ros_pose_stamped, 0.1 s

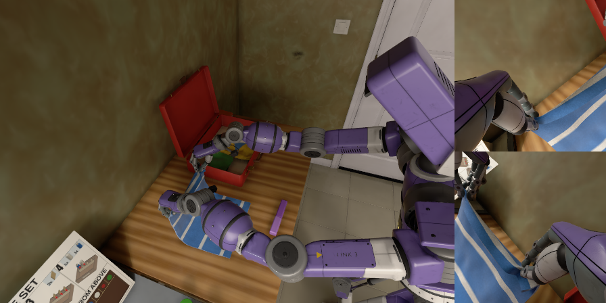R 749 -89 208, 23 12 -97, 87 41 26, 0, tips 18 42 124, 23 56 126, 4 54 124, -13 49 122. L 756 130 208, 26 -5 -97, -95 16 -26, 0, tips 13 -38 125, 21 -52 126, 4 -54 126, -13 -47 122. Base. Camera 346 592 1009, 28 -68 -67, -94 -35 -3
right_pose: {position: {x: 0.7491, y: -0.0891, z: 0.2075}, orientation: {x: 0.529, y: 0.838, z: 0.111, w: 0.067}}
right_gripper: {position: 0.0000}
right_thumb: {thumb_x: 0.0180, thumb_y: 0.0417, thumb_z: 0.1244}
right_index: {index_x: 0.0227, index_y: 0.0563, index_z: 0.1263}
right_middle: {middle_x: 0.0038, middle_y: 0.0538, middle_z: 0.1242}
right_ring: {ring_x: -0.0126, ring_y: 0.0495, ring_z: 0.1219}
left_pose: {position: {x: 0.7556, y: 0.1295, z: 0.2079}, orientation: {x: -0.638, y: 0.759, z: -0.103, w: 0.083}}
left_gripper: {position: 0.0001}
left_thumb: {thumb_x: 0.0135, thumb_y: -0.0377, thumb_z: 0.1252}
left_index: {index_x: 0.0208, index_y: -0.0520, index_z: 0.1261}
left_middle: {middle_x: 0.0038, middle_y: -0.0536, middle_z: 0.1256}
left_ring: {ring_x: -0.0126, ring_y: -0.0471, ring_z: 0.1216}
base: {forward: 0.0000, left: 0.0000, turn_left: 0.000}

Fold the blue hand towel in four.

right_pose: {position: {x: 0.7489, y: -0.0892, z: 0.2076}, orientation: {x: 0.530, y: 0.838, z: 0.111, w: 0.069}}
right_thumb: {thumb_x: 0.0178, thumb_y: 0.0640, thumb_z: 0.1148}
right_index: {index_x: 0.0202, index_y: 0.0412, index_z: 0.1200}
right_middle: {middle_x: 0.0042, middle_y: 0.0497, middle_z: 0.1223}
right_ring: {ring_x: -0.0125, ring_y: 0.0494, ring_z: 0.1218}
left_pose: {position: {x: 0.7556, y: 0.1306, z: 0.2089}, orientation: {x: -0.638, y: 0.759, z: -0.100, w: 0.086}}
left_gripper: {position: 0.0000}
left_thumb: {thumb_x: 0.0182, thumb_y: -0.0651, thumb_z: 0.1139}
left_index: {index_x: 0.0194, index_y: -0.0352, index_z: 0.1192}
left_middle: {middle_x: 0.0045, middle_y: -0.0456, middle_z: 0.1216}
base: {forward: 0.0000, left: -0.0002, turn_left: 0.000}
